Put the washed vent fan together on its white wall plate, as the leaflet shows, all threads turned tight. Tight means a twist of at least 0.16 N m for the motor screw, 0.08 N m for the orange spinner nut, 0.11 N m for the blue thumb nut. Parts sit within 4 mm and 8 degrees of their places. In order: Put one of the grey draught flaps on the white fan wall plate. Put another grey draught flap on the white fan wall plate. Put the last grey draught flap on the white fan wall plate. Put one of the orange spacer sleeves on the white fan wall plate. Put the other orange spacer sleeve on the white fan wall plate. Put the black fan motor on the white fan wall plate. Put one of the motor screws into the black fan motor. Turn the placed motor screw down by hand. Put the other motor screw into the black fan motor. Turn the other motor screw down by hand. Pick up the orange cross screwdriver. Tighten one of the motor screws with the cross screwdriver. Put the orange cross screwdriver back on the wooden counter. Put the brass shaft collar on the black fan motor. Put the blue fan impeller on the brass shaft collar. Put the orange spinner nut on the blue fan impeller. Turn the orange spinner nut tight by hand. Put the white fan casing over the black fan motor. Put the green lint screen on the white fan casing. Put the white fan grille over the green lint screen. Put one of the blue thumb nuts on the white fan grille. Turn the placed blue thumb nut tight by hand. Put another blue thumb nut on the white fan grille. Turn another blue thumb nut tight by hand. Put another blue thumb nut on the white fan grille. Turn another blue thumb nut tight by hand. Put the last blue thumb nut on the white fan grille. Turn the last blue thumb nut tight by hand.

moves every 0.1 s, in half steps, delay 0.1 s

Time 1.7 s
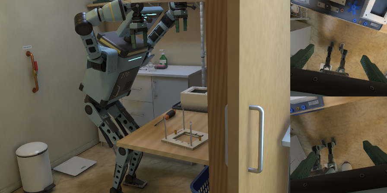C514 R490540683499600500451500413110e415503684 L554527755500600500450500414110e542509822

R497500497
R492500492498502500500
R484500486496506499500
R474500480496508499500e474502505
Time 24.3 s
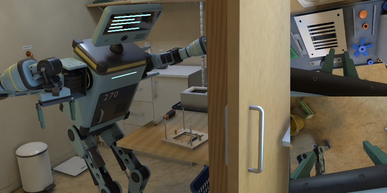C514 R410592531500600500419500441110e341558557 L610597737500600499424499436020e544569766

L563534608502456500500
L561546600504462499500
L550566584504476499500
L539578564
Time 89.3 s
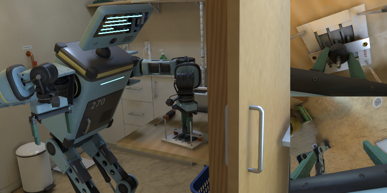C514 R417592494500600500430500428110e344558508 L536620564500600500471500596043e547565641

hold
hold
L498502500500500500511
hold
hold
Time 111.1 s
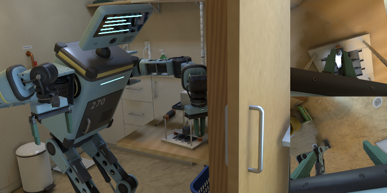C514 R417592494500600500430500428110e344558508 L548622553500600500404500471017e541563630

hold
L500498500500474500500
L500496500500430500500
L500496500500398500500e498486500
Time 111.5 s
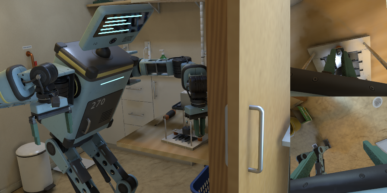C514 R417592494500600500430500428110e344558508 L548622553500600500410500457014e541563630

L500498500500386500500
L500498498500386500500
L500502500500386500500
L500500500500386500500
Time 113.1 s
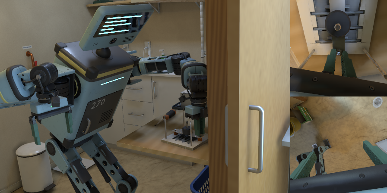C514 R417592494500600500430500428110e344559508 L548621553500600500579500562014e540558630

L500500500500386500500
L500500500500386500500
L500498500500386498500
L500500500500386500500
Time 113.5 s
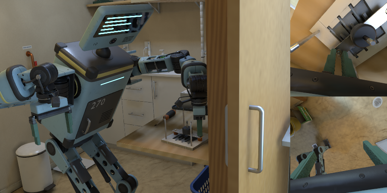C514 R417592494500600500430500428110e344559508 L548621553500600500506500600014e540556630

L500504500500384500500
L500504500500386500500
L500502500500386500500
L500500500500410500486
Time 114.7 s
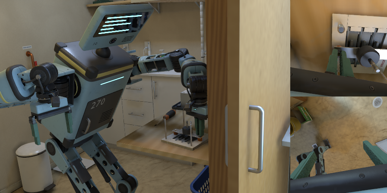C514 R417592494500600500430500428110e344558508 L548622553500600500448500586007e539554629

L500502500500614500500
L498502500500614500500
L498502500500614502500
L498502500502614501500
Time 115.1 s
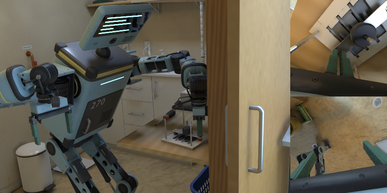C514 R417592494500600500430500428110e344558508 L548622553500600499530500596007e540557630

L498502500500616500500
L498502500500616500500
L498502500500614502500
L500502500500614502500
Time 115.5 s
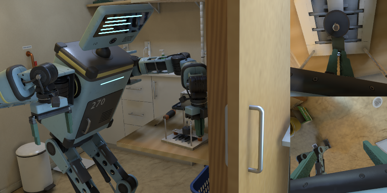C514 R417592494500600500430500428110e344558508 L548622553500600500591500541007e541559630

L500502500500614502500e500504500
L500502500500614502500
L500502500500614500500
L500502500500614500500
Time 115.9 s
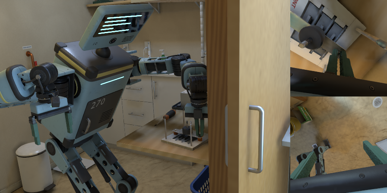C514 R417592494500600500430500428110e344558508 L548622553500600500591500459007e541560630

L500502500500614502500
L500502500500616502500
L500502500500614500500
L500502500500614500500
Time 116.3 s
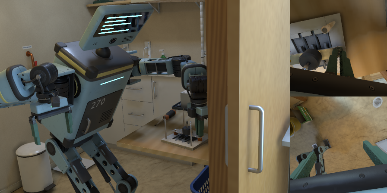C514 R417592494500600500430500428110e344558508 L548622553500600500529500404007e541561630

L500502500500614502500
L500502500500614502500e500500498
L500502500500614500500
L500502500500614500500
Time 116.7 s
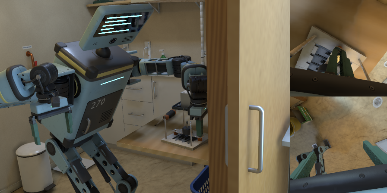C514 R417592494500600500430500428110e344558508 L548622553500600500448500414007e541562630

L500502500500614500500
L500502500500590502500
L500500500500544500500
L500500498500512500500
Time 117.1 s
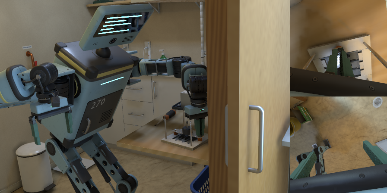C514 R417592494500600500430500428110e344558508 L548622553500600500405500469007e541563630

hold
hold
hold
L500500500500498500510
L500500500500498500507
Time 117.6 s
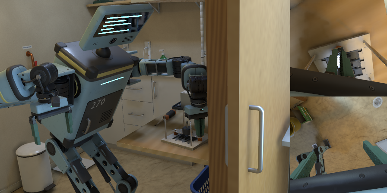C514 R417592494500600500430500428110e344558508 L548622553500600500404500470011e541563630

hold
hold
L500500500500476500500
L500498500500430500500
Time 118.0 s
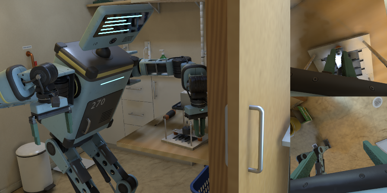C514 R417592494500600500430500428110e344558508 L548622553500600500407500464014e541563630

L500496500500398500500
L500496500500386498500
L500500500500386498500e500490498
L500500500500386500500
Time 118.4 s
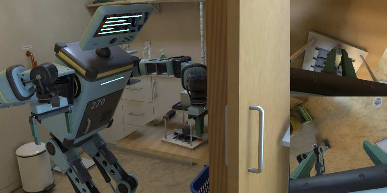C514 R417592494500600500430500428110e344559508 L548622553500600500460500408014e541562630

L500500500500384500500
L500500500500384500500
L500500500500386498500
L500500500500386498500
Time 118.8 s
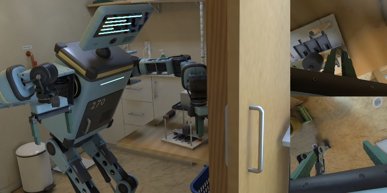C514 R417592494500600500430500428110e344559508 L548622553500600500533500406014e541561630

L500500500500386500500
L500500500500386500500e498490500
L502500500500386498500
L500500500500386498500
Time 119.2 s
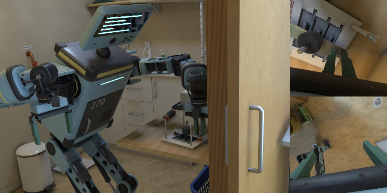C514 R417592494500600500430500428110e344558508 L548621553500600500592500462014e541560630

L498502500500386500500
L500500500500384500500
L502500500500386498500
L500500500500386498500e498484499
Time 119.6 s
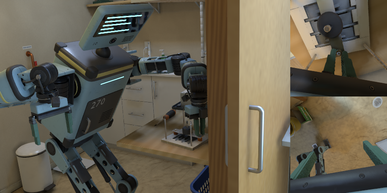C514 R417592494500600500430500428110e344558508 L548622553500600500590500544014e540559630

L500500500500386500500
L500498500500386500500
L500500500500386500500
L500500500500386498500
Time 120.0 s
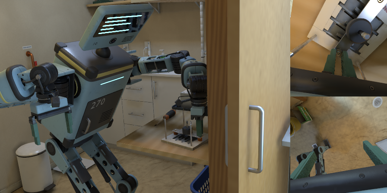C514 R417592494500600500430500428110e344558508 L548622553500600500527500596014e540556629

L500500500500386498500
L500502500500384500500
L500502500500384500500
L500502500500386500500
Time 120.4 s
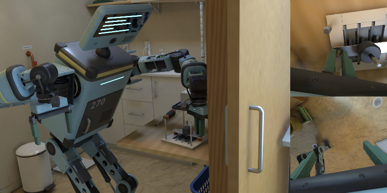C514 R417592494500600500430500428110e344558508 L548622553500600500437500578014e540555629

L498502500500410500486
L500500500500456500500
hold
hold
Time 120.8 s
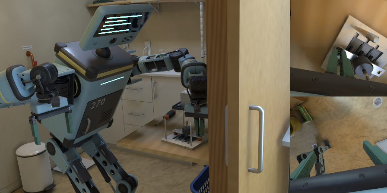C514 R417592494500600500430500428110e344558508 L548622553500600500411500546008e539554629

L500500500500526500500
L500500500500570500500
L500500500500604500500
L500500500500614502500e500504502
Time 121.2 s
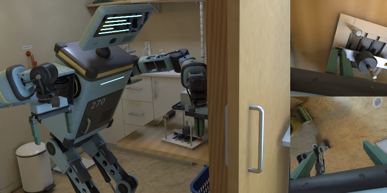C514 R417592494500600500430500428110e344558508 L548622553500600500431500573007e540555629

L500500500500614502500
L500502500500614500500
L500502500500616500500
L500500500500614500500
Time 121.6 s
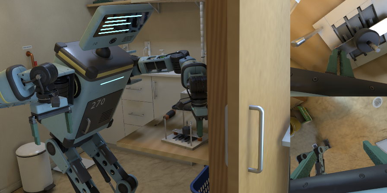C514 R417592494500600500430500428110e344558508 L548622553500600500519500598007e540557629

L500502500500614500500
L500502500500614502500
L500502500500616502500
L500502500500614502500
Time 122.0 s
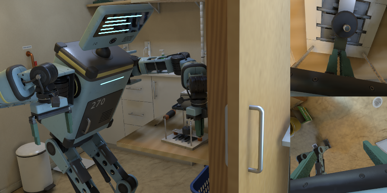C514 R417592494500600500430500428110e344558508 L548622553500600500581500559007e540558630

L500502500500614500500
L500502500500614500500
L500502500500614502500e500502500
L500502500500614502500
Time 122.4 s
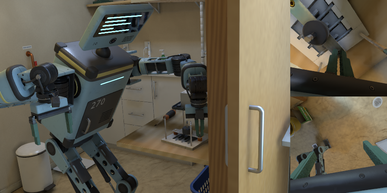C514 R417592494500600500430500428110e344558508 L548622553500600500595500469007e541560630

L500502500500614502500
L500502500500614502500
L500502500500616502500
L500502500500614502500
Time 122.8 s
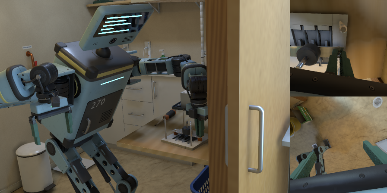C514 R417592494500600500430500428110e344558508 L548622553500600500540500408007e541561630

L500502500500616502500
L500502500500616500500
L500502500500614500500
L500502500500614502500
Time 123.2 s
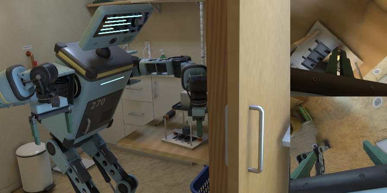C514 R417592494500600500430500428110e344558508 L548622553500600500467500406007e541562630

L500500500500614502500e500498500
L500500500500614502500
L500500500500588500500
L500500500500544500500
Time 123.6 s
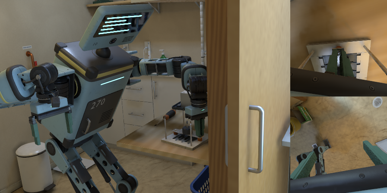C514 R417592494500600500430500428110e344559508 L548622553500600500406500465007e541563630

hold
hold
hold
L500500500500498500510
L500500500500500500507
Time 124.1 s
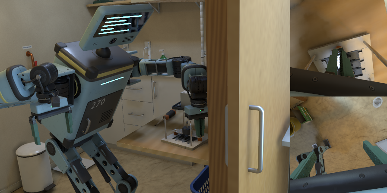C514 R417592494500600500430500428110e344559508 L548622553500600500404500471007e541563630

L500500500500500500500
hold
L500498500500474500500
L500496500500430500500
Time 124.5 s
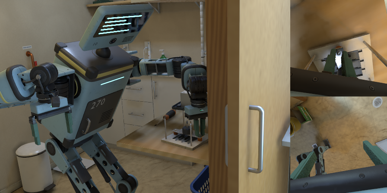C514 R417592494500600500430500428110e344559508 L548622553500600500405500469014e541563630

L500496500500398500500
L500498500500386498500
L500500500500386498500
L500500500500384500500e498488500
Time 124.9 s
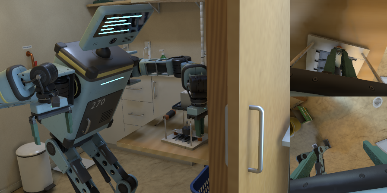C514 R417592494500600500430500428110e344559508 L548622553500600500451500413014e541562630

L500500500500386500500
L500500500500386498500
L500502500500386500500
L502500500500386500500
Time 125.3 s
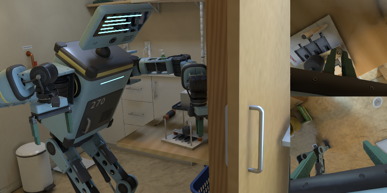C514 R417592494500600500430500428110e344558508 L547622553500600500532500405014e541560630

L500500500500386500500
L498500500500386498500
L500498500500386498500
L500500500500386498500
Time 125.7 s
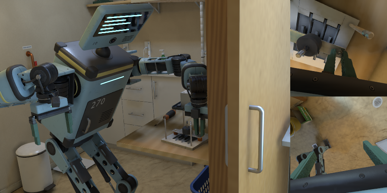C514 R417592494500600500430500428110e344558508 L547622553500600500588500452014e541560630

L502500500500384500500e498488500
L500500500500386500500
L500498500500386498500
L500500500500386498500
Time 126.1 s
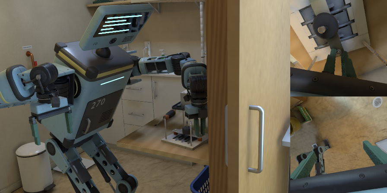C514 R417592494500600500430500428110e344558508 L548622553500600500590500544014e540558630

L500500500500384500500
L500500500500384500500
L500500500500386500500
L500500500500388500500
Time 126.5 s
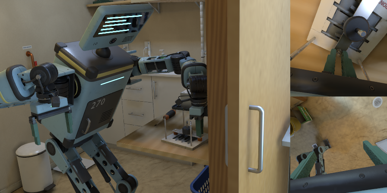C514 R417592494500600500430500428110e344558508 L548622553500600500526500596014e540557630

L500500500500386498500
L500502500500386498500e497486495
L500504500500384500500
L500502500500386500500
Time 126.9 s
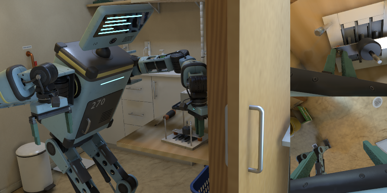C514 R417592494500600500430500428110e344558508 L548622553500600500455500589014e540555629

L500502500500412500486
L500500500500456500500
hold
hold
